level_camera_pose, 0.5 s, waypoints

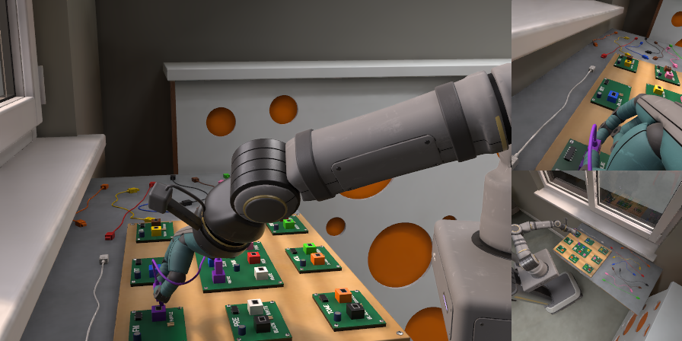R -115 281 605, -52 85 -9, -13 3 99, 2, tips 15 30 90, 15 51 91, 5 38 53. Base. Camera 1133, 0 22 98, 100 1 0
R471570401448585491487503599002t500500500i500500500m500500500 B500500500

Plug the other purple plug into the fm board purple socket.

R471570401435576490488502599000t500503499i501496498
